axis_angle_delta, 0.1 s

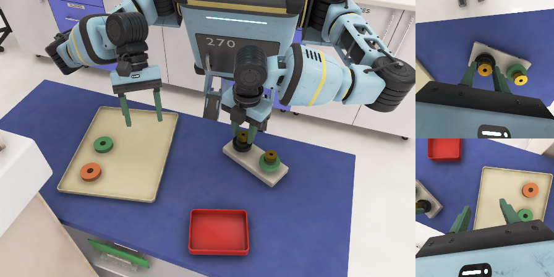R 500 -168 141, 43 20 -88, 43 -90 0, 64. L 442 71 78, 0 0 -100, 43 90 0, 37. Base. Camera 1022 109 697, -65 -15 -74, -21 98 -1

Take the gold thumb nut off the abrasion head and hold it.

right position: 0.0 0.0 0.0
left position: 0.0 0.0 0.0; rotation: 0.01 0.00 -1.00 20.3
base: 0.0 0.0 0.0
